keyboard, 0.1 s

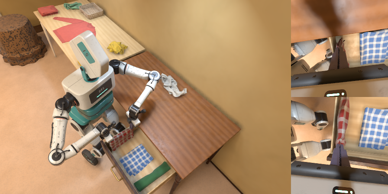R -222 1341 685, 9 98 19, 58 10 -81, 2. L -66 1340 798, -10 99 6, 58 11 -81, 3. Base. Camera 2118, 3 77 64, 100 -3 0

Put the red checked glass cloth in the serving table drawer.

R> d2 f4 s3 x1 L> d2 f4 s3 x1
